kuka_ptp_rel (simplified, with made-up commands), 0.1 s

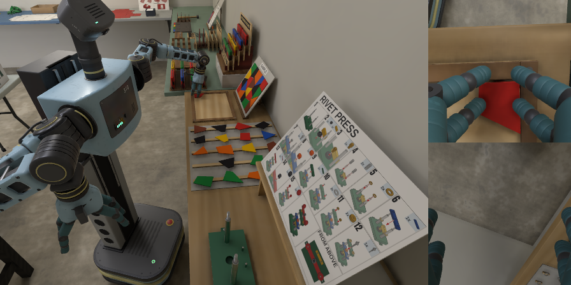R joints 111 113 -81 136 -74 115 164, 249 -402 229, -1 0 -100, 73 68 0, 112, tips 19 -66 131, 19 66 131, -19 66 131, -19 -66 131. L joints 91 114 -107 84 -92 87 77, 174 654 29, -23 -7 -97, -28 96 0, 17, tips 19 18 130, 19 -16 130, -19 -22 131, -19 21 131. Torso joints 673. Base. Camera 595 -650 747, -18 76 -63, 97 22 0

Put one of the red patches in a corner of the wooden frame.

L: GRIP(22.2)
L: SET_thumb({thumb_x 0.0, thumb_y 2.4, thumb_z 0.2})
L: SET_index({index_x 0.0, index_y -3.4, index_z 0.6})
L: SET_middle({middle_x 0.0, middle_y -3.1, middle_z 0.7})
L: SET_ring({ring_x 0.0, ring_y 3.3, ring_z 0.7})
